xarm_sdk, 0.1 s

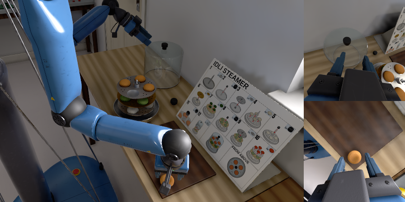R 317 -405 63, 15 24 -96, 84 -54 0, 59. L 533 181 238, 66 -38 -65, -50 -87 0, 52. Base. Camera 16 -785 744, 39 68 -63, 88 -47 5
right.set_servo_cartesian([317.3, -404.7, 63.3, -179.8, -16.3, 57.3])
right.set_gripper_position(538)
left.set_servo_cartesian([532.6, 180.7, 237.8, 179.8, -49.6, -29.5])
left.set_gripper_position(470)
base.move(0.0, 0.0, 0.0)

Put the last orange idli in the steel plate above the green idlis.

right.set_servo_cartesian([317.4, -404.7, 54.0, -179.8, -16.2, 57.3])
base.move(0.0, -0.1, 0.0)
